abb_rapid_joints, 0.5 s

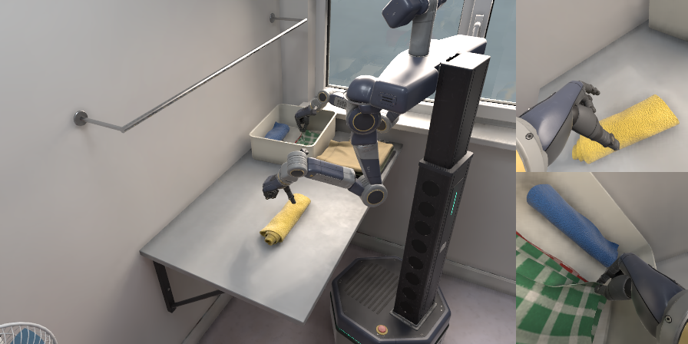R joints 7 37 -13 57 15 -54 -20, 662 -178 808, 8 -7 -99, 94 33 5, 0, tips 15 39 125, 17 53 126, 6 45 63, -10 43 56, -22 41 51. L joints 36 -5 19 121 30 -93 -29, 314 364 869, 0 -18 -98, -97 -25 5, 72, tips 15 12 123, 16 -106 123, 6 -44 75, -10 -40 66, -21 -39 60. Torso joints 601. Base. Camera -543 1229 1808, 62 -55 -56, -70 -71 -7
T_ROB_R: MoveAbsJ [7.4,37.4,-12.8,57.1,15.2,-54.2,-20.1], vmax, fine, tool0;
T_ROB_R: g_MoveTo 0.0;
T_ROB_R: Set_thumb [14.5,39.2,125.5];
T_ROB_R: Set_index [16.6,53.2,126.1];
T_ROB_R: Set_middle [6.3,44.8,62.8];
T_ROB_R: Set_ring [-10.0,43.2,55.9];
T_ROB_R: Set_little [-21.6,41.4,50.9];
T_ROB_L: MoveAbsJ [35.7,-5.3,19.5,121.4,30.0,-92.9,-28.5], vmax, fine, tool0;
T_ROB_L: g_MoveTo 71.8;
T_ROB_L: Set_thumb [15.2,12.1,123.0];
T_ROB_L: Set_index [15.5,-105.7,123.5];
T_ROB_L: Set_middle [6.5,-43.5,74.7];
T_ROB_L: Set_ring [-9.8,-40.1,66.4];
T_ROB_L: Set_little [-21.4,-38.8,59.7];
Set_torso [600.8];
Set_base [0.0,0.0,0.0];

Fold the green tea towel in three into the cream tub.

T_ROB_R: MoveAbsJ [8.0,37.4,-13.9,58.8,11.3,-54.4,-19.9], vmax, fine, tool0;
T_ROB_R: g_MoveTo 0.6;
T_ROB_R: Set_thumb [16.0,52.6,120.8];
T_ROB_R: Set_index [18.7,41.4,121.4];
T_ROB_R: Set_middle [6.4,44.6,62.8];
T_ROB_R: Set_ring [-10.1,42.9,55.8];
T_ROB_R: Set_little [-21.1,41.0,51.3];
T_ROB_L: g_MoveTo 71.6;
T_ROB_L: Set_thumb [15.2,12.7,123.2];
T_ROB_L: Set_index [15.5,-106.0,124.2];
T_ROB_L: Set_middle [5.9,-43.4,74.5];
T_ROB_L: Set_ring [-9.9,-40.6,66.3];
T_ROB_L: Set_little [-21.1,-38.3,59.5];
Set_base [0.0,-0.1,0.0];
